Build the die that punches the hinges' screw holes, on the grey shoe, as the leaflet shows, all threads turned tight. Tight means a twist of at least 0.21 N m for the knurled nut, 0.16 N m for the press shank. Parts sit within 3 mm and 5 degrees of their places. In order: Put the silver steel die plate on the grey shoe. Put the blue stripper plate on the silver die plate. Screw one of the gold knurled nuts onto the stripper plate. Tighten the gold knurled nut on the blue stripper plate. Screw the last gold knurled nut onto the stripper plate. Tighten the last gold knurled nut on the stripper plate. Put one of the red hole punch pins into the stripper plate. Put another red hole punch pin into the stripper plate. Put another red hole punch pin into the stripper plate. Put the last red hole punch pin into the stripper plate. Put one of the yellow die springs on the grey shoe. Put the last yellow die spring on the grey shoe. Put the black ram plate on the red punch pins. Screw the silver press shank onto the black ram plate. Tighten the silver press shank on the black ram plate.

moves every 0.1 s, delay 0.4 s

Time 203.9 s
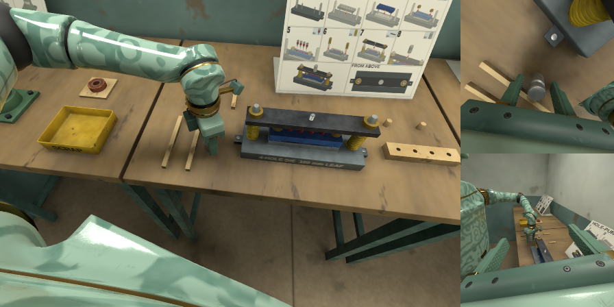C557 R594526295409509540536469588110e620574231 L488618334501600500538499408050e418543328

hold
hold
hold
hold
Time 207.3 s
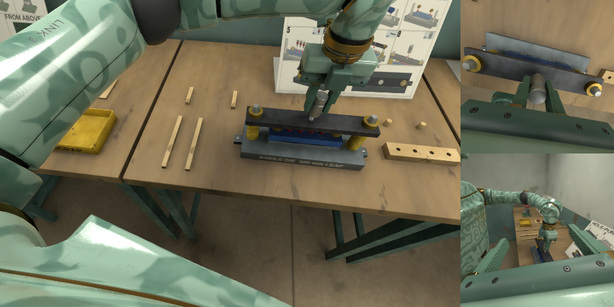C557 R594526295409509540536469588110e620574232 L547587334501600500599499487026e474532327

hold
L500500499500500500500
hold
hold
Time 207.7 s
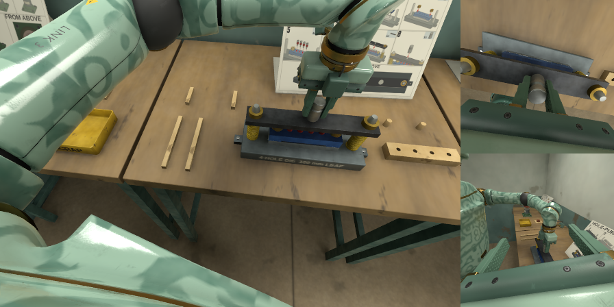C557 R594526295409509540536469588110e620574231 L547590334501600500599499487027e474534327

L500500499500521500500
L500500499500542500500
L499500499500548500500
L499500499500549500500
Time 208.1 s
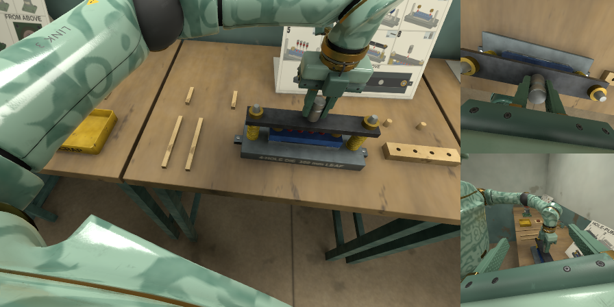C557 R594526295409509540536469588110e620574231 L547590334501600499599499487026e474534327

L499500499500549500500
L499500499500549500500
L499500499500549500500
L499500499500549500500
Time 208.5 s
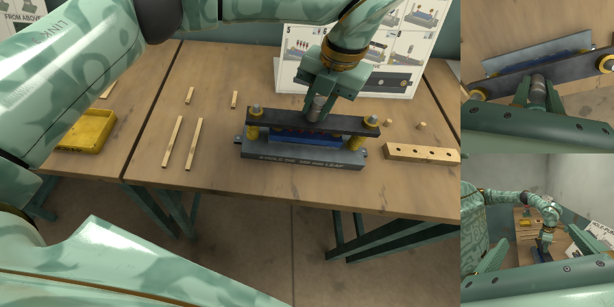C557 R594526295409509540536469588110e620574231 L547590334501600499568499426026e474530327

L499500499500549500500
L499500499500549500500
L499500499500549500500
L499500500500548500500
